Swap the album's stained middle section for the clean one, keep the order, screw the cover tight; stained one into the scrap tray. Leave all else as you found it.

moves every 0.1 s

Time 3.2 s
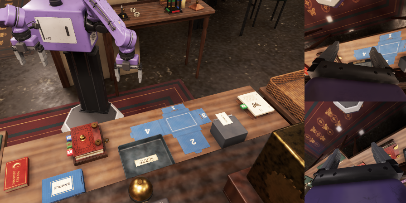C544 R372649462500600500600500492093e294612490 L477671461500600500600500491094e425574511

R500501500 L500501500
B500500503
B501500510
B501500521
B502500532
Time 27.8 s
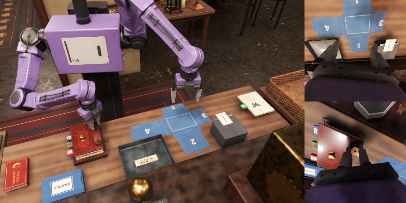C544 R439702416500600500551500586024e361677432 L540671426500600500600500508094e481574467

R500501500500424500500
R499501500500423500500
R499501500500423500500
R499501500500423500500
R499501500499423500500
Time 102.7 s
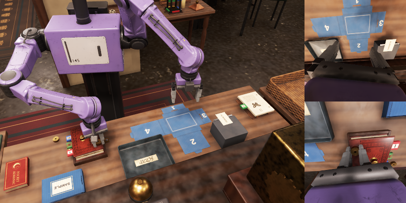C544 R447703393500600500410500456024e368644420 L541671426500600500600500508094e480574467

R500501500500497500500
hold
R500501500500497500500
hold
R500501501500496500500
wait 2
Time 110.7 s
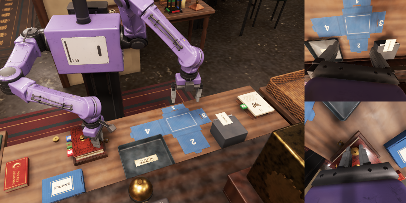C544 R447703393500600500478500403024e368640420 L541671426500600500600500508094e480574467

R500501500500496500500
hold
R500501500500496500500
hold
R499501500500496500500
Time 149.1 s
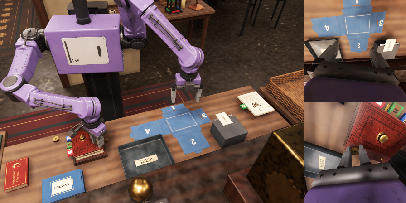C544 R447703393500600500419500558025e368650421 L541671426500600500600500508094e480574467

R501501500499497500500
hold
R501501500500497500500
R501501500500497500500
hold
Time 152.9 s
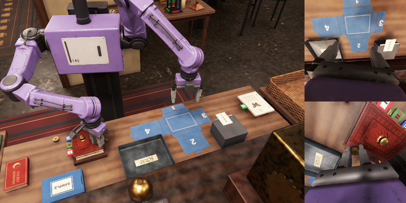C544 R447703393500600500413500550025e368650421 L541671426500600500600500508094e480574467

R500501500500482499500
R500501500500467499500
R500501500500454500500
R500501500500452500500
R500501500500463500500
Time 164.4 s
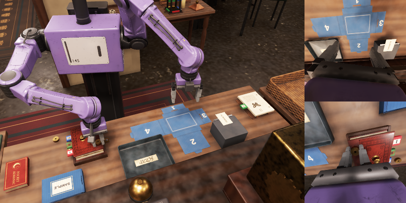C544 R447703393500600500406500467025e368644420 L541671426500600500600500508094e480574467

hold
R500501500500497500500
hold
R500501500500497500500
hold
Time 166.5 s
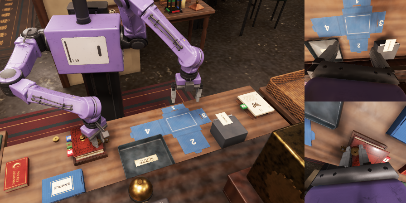C544 R447703393500600500441500419024e368642420 L541671426500600500600500508094e480574467

hold
R500501500500497500500
hold
R500501500500496500500
hold
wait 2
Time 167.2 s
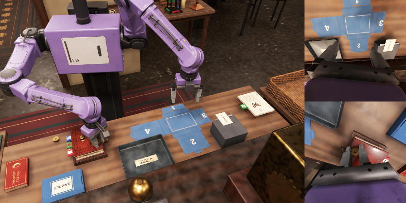C544 R447703393500600500443500418024e368642420 L541671426500600500600500508094e480574467

R500501500500497500500
hold
R500501500500496500500
hold
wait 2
R500501500500496500500
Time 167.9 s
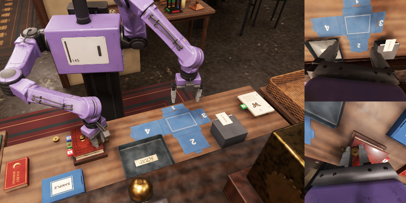C544 R448703393500600500444500417024e368642420 L541671426500600500600500508094e480574467

hold
hold
hold
R499501500500496500500
hold
hold
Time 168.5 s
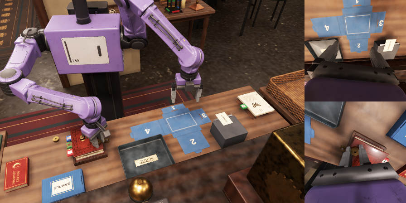C544 R448703393500600500446500416024e368642420 L541671426500600500600500508094e480574467

hold
R500501500500497500500
hold
R500501500500496500500
hold
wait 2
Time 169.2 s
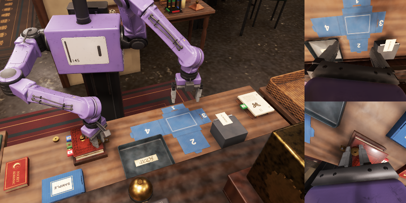C544 R448703393500600500447500415024e368641420 L541671426500600500600500508094e480574467

R499501500500496500500
hold
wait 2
R499501500500497500500
hold
R500501500500496500500
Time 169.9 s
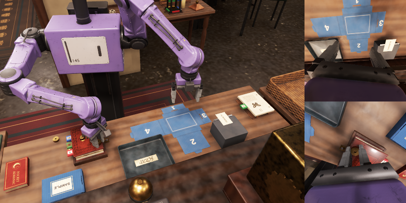C544 R448703393500600500449500414024e368641420 L541671426500600500600500508094e480574467

hold
hold
hold
R499501500500497500500
R499501500500496500500
hold
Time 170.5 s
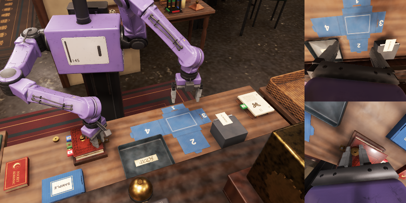C544 R448703393500600500450500413024e368641420 L541671426500600500600500508094e480574467

hold
R500501500500497500500
hold
R500501500500497500500
hold
R500501500500497500500
R500501500500496500500
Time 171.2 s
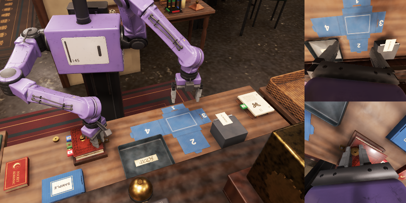C544 R448703393500600500452500412024e368641420 L541671426500600500600500508094e480574467

hold
hold
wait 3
R499501500500497500500
hold
hold
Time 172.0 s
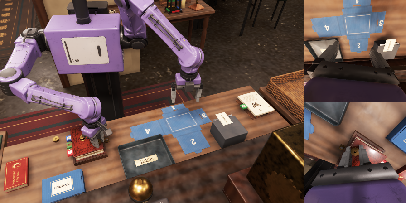C544 R448703393500600500454500411024e368641420 L541671426500600500600500508094e480574467

R499501500500497500500
hold
R500501500500497500500
R500501500500497500500
hold
R500501500500496500500
hold
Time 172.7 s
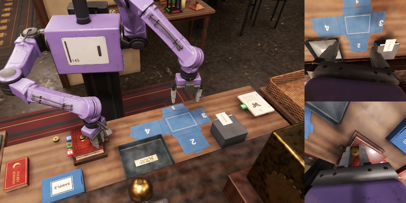C544 R448703393500600500455500411024e368641420 L541671426500600500600500508094e480574467

hold
hold
R499501500500497500500
hold
R499501500500497500500
R499501500500497500500
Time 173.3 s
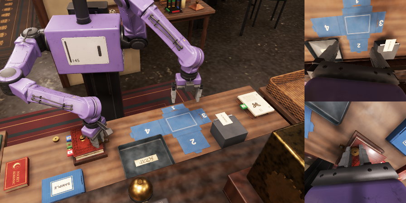C544 R448703393500600500457500410024e368641420 L541671426500600500600500508094e480574467

hold
R500501500500497500500
R500501500500497500500
hold
R500501500500497500500
hold
R500501500500496500500
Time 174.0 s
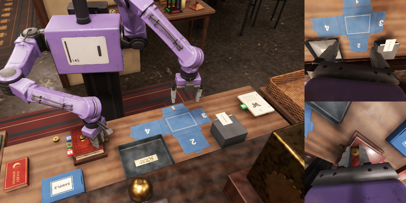C544 R448703393500600500458500409025e369641420 L541671426500600500600500508094e480574467

hold
hold
hold
R499501500500497500500
hold
hold
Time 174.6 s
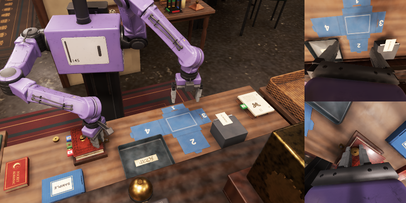C544 R448703393500600500460500408025e369641420 L541671426500600500600500508094e480574467

R499501500500497500500
hold
R500501500500497500500
hold
R500501500500497500500
hold
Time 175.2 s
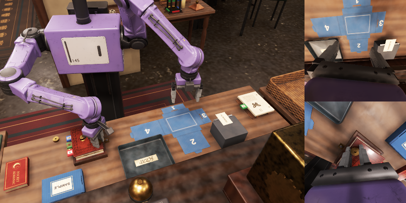C544 R448703393500600500462500408025e369641420 L541671426500600500600500508094e480574467

R500501500500497500500
R499501500500497500500
hold
R499501500500497500500
hold
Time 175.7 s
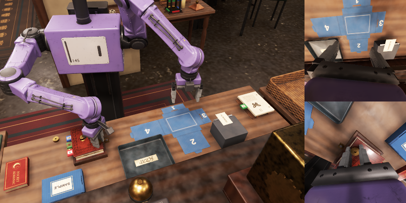C544 R448703393500600500463500407025e368640420 L541671426500600500600500508094e480574467

R500501500500497500500
hold
R500501500500497500500
hold
R500501500500497500500
hold
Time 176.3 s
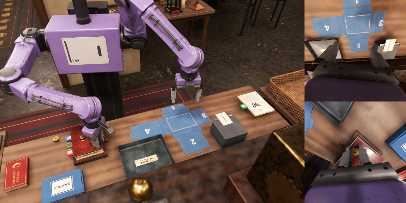C544 R448703393500600500464500407025e369640420 L541671426500600500600500508094e480574467

R499501500500497500500
hold
R499501500500497500500
R499501500500497500500
hold
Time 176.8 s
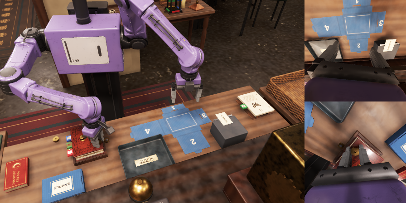C544 R447703393500600500466500406025e368640420 L541671426500600500600500508094e480574467

R500501500500497500500
hold
R500501500500497500500
hold
hold
R500501500500497500500
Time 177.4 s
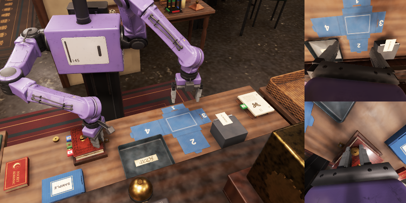C544 R447703393500600500467500405025e369640420 L541671426500600500600500508094e480574467

hold
hold
hold
R499501500500482500500
R499501500500466500500
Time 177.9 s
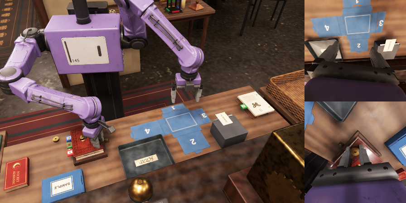C544 R447703393500600500475500403025e369640420 L541671426500600500600500508094e480574467

R499501500500453500500
R500501500500451500500
R500500500500462500500
hold
R500500500500490500500
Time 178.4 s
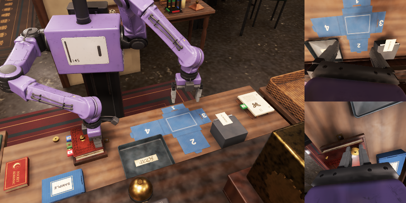C544 R447703393500600500524500403024e369637420 L541671426500600500600500508094e480574467

hold
hold
R500501500500497499500
hold
R500501500500496500500
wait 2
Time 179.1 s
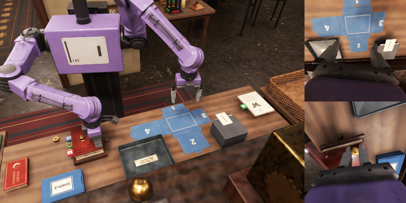C544 R447703393500600500527500404024e369637420 L541671426500600500600500508094e480574467

R500501500500497500500
hold
R500501500500496500500
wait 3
R500501499500496500500
hold
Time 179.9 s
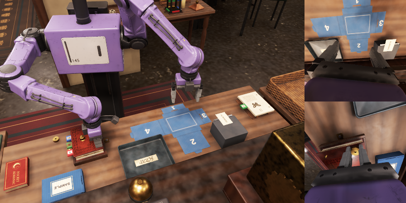C544 R447703393500600500529500404024e369637420 L541671426500600500600500508094e480574467

hold
hold
R500501499500497500500
R500500500500496500500
hold
hold
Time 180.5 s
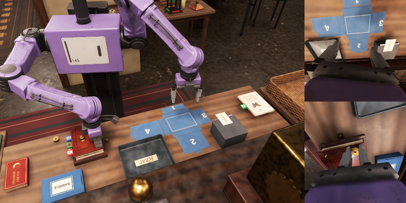C544 R447703393500600500530500405024e369637420 L541671426500600500600500508094e480574467

hold
R500501499500497500500
hold
R500501499500496500500
hold
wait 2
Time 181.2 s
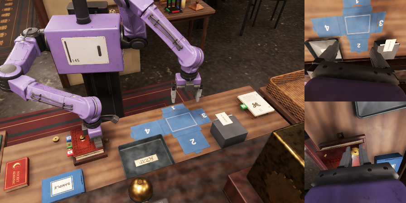C544 R447703393500600500532500405024e369637420 L541671426500600500600500508094e480574467

R500501499500497500500
hold
R500501499500496500500
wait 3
R500501499500497500500
hold
R500501499500496500500
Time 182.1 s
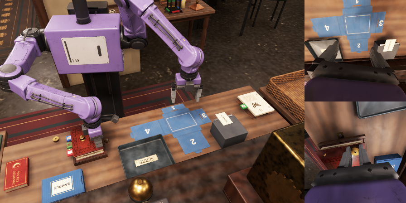C544 R447703393500600501534501406024e369637420 L541671426500600500600500508094e480574467

hold
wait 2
R500501499500497500500
hold
R500501499500496500500
hold
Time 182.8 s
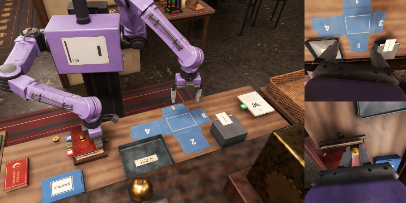C544 R447703393500600501536501407024e369637420 L541671426500600500600500508094e480574467

hold
hold
R500501499499497500500
hold
R500501499499497500500
R500501499500496500500
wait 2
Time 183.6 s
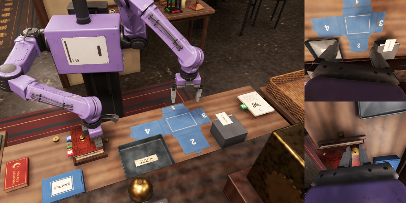C544 R447703393500600500539501408024e369637420 L541671426500600500600500508094e480574467

hold
hold
R500501499500478500500
R500501499500458500500
R500500499500442500500
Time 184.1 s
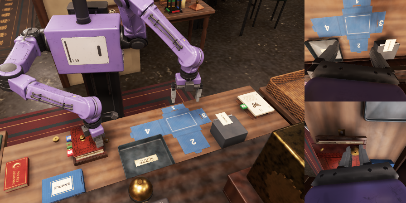C544 R447703393500600501559501419024e369636420 L540671426500600500600500508094e480574467

R500500499500439500500
R500501499500453500500
R500501499500471500500
hold
hold
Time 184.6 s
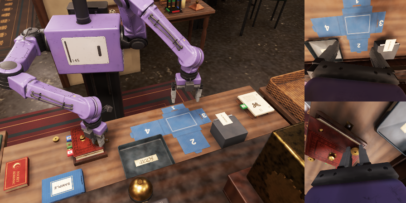C544 R447703393500600501590501457024e370633420 L541671426500600500600500508094e480574467

R500501500500498500500
hold
R500501500500498500500
hold
hold
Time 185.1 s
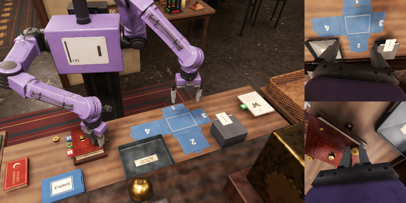C544 R447703393500600501591501459024e370633420 L541671426500600500600500508094e480574467

hold
R500501500500499500500
hold
R500501500500498500500
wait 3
R500501500500499500500
hold
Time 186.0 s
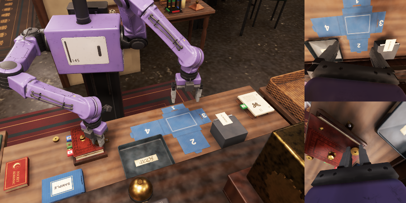C544 R447703393500600501592501461024e370633420 L541671426500600500600500508094e480574467

R500501500500498500500
hold
hold
hold
R500501500500499500500
R500501500500498500500
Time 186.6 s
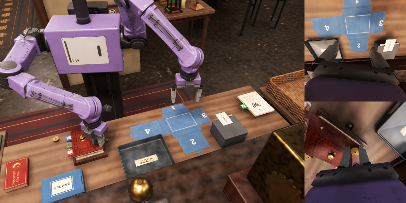C544 R447703393500600501593501462024e370633420 L541671426500600500600500508094e480574467

hold
hold
hold
R500501500500499500500
hold
R500501500499498500500
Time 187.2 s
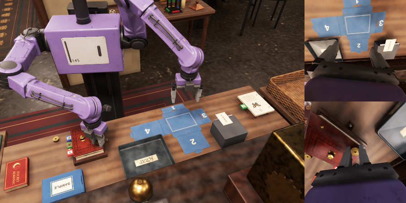C544 R447703393500600501593501464024e370633420 L541671426500600500600500508094e480574467

hold
hold
R500501500500499500500
hold
R500501500500499500500
R500501500500498500500
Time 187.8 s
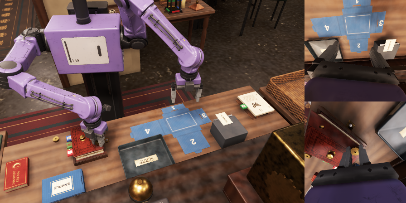C544 R447703393500600500594500465024e370633420 L541671426500600500600500508094e480574467

hold
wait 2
R500501500500499500500
hold
R500501500500498500500
hold
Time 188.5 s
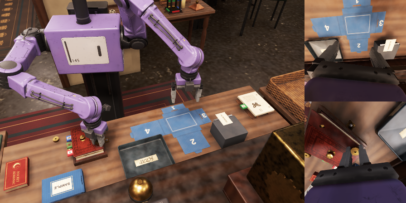C544 R447703393500600500594500467024e370633420 L541671426500600500600500508094e480574467

hold
R500501500500499500500
hold
R500501500500499500500
hold
R500501500500498500500
hold
